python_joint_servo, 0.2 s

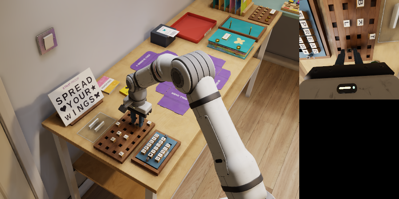R joints 26 45 91 0 44 -116, 598 -256 48, 1 0 -100, 100 0 1, 27. Torso joints 478. Base. Camera 99 466 993, 38 -63 -68, -84 -54 2
arm.servo_j([0.446, 0.777, 1.583, 0.008, 0.776, -2.020])
arm.gripper.move(0.027)
torso.move(0.478)
base.move(0.000, 0.000, 0.000)

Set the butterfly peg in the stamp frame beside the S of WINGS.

arm.servo_j([0.447, 0.793, 1.581, 0.008, 0.763, -2.021])
